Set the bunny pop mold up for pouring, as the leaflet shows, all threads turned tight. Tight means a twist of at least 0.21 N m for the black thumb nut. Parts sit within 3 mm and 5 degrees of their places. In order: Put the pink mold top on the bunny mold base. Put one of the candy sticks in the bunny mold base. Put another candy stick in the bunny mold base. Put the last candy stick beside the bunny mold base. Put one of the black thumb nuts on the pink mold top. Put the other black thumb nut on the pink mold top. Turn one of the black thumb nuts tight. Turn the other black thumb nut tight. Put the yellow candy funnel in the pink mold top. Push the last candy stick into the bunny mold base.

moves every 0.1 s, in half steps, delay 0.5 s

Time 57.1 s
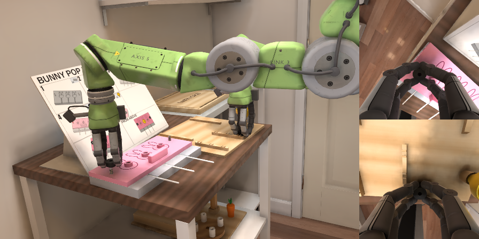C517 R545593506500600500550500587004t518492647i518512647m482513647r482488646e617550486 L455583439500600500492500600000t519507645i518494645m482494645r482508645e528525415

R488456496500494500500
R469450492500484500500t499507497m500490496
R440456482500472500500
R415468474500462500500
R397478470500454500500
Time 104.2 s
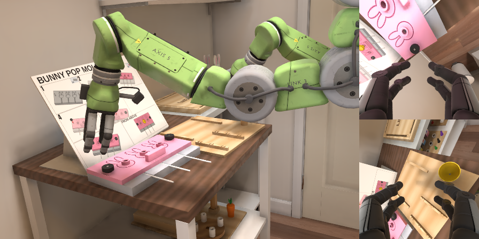C517 R539569521455578543587549502066t518459647i518541646m482541646r482459646e636551481 L448568435469595505530515406037t519526646i518474647m482474646r482526646e536539411

hold
R506500499
hold
hold
R521500509522476489500 L499498496510476503500
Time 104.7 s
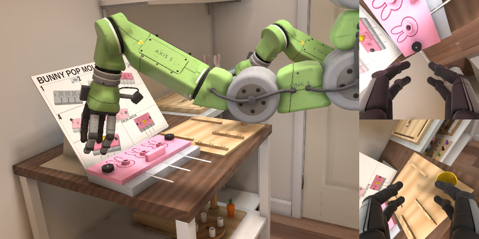C517 R540569522453576545588546514066t518459647i518541646m482541646r482459646e639552481 L448568435467594505537518409037t519526646i518474647m482474646r482526646e536540411

R540502520543450480500 L497498492521450507500
R546502520545448478500 L499498490525442509500
R542504518541456479500 L499496490525444509500
R532506515537464483500 L497498490527444508500
R522504513530472486500 L495500489529444508500
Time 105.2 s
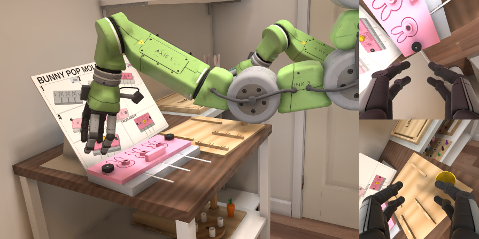C517 R541569522453576545588546514066t518459647i518541646m482541646r482459646e640552481 L448568435467594506536518409037t519526646i518474647m482474646r482526646e536540411

R517504508522480489500 L493502491529446508500
R513504506515488492500 L495500491531446508500
R510502503509492495500 L497498490533446507500
R508502501504494499500 L498498488533448507500
R506502501504498501500 L497498490533450507500
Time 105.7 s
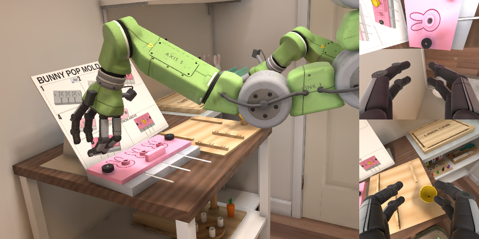C517 R551570527447567551577515562066t518459647i518541646m482541646r482459646e655549475 L447568432457590507573539444037t519526646i518474647m482474646r482526646e541542408

L497500490535450507500
R502500500500500500500 L495500489537450507500
L495500489537450507500
L497500490540452505500
L497500490542452506500
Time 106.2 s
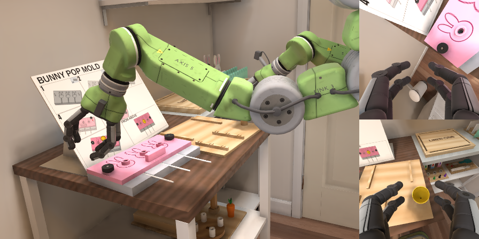C517 R553571529445564553569501572066t518459647i518541646m482541646r482459646e659549473 L444568430448585509585552501037t519526646i518474647m482474646r482526646e546545406

L497498492542454506500
L497498492542454506500
L497500490540458503500
L497500492536464503500
L497500492532470504500
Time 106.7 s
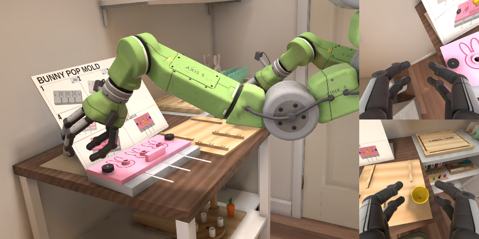C517 R554571529445564553569500572066t518459647i518541646m482541646r482459646e660549473 L443568427438578511568546557037t519526646i518474647m482474646r482526646e551547404

L497500494528474504500
L499500496520480503500
L501498496514486502500
L502498498510492501500
L502498498506496501500
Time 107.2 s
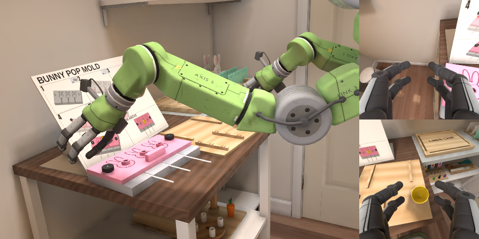C517 R554571529445564553569500572066t518459647i518541646m482541646r482459646e660549473 L441568425431571513536519592037t519526646i518474647m482474646r482526646e556549402

hold
hold
hold
hold
R500500500
